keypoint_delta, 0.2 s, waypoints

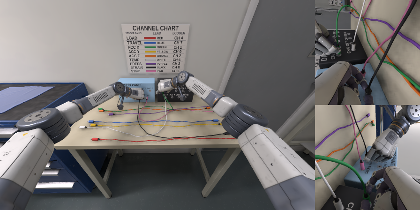R 35 337 674, -7 67 74, -99 0 -10, 3, tips 19 33 107, 22 57 108, 7 45 63, -10 43 56, -22 41 51. L -128 392 675, -1 67 74, -100 0 -2, 3, tips 18 -33 106, 18 -58 108, 7 -45 63, -10 -43 56, -22 -42 51. Base. Head 0 34. Camera 435, 0 55 83, 100 0 0

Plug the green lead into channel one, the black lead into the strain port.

R499502504496500500504500500t501520488i501482488m500500500r500500500l500500500 L497503507504500500495500500t501484491i504516490m500500500r499500500l500500500 B500500500 E501501
